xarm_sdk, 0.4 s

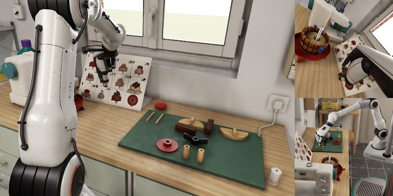R 523 482 196, 9 5 -100, 30 95 7, 15, tips 21 41 177, 21 93 178, 9 62 105, -14 57 94, -30 55 84. Base. Camera -46 -375 582, 65 63 -42, 71 -71 3
arm.set_servo_cartesian([523.4, 482.1, 196.2, 175.9, 3.9, 162.2])
arm.set_gripper_position(95)
arm.move_thumb(21.1, 40.7, 177.0)
arm.move_index(21.3, 92.7, 177.9)
arm.move_middle(9.3, 61.9, 105.4)
arm.move_ring(-13.8, 57.2, 93.8)
arm.move_little(-30.1, 55.2, 84.4)
base.move(0.0, 0.0, 0.0)

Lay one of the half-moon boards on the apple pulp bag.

arm.set_servo_cartesian([586.4, 406.0, 165.6, 175.7, 4.0, 175.2])
arm.set_gripper_position(100)
arm.move_thumb(21.1, 39.7, 177.0)
arm.move_index(21.1, 92.2, 177.8)
arm.move_middle(9.2, 62.0, 105.7)
arm.move_ring(-13.9, 57.4, 93.9)
arm.move_little(-30.1, 55.6, 83.9)
base.move(0.0, -0.1, 0.0)
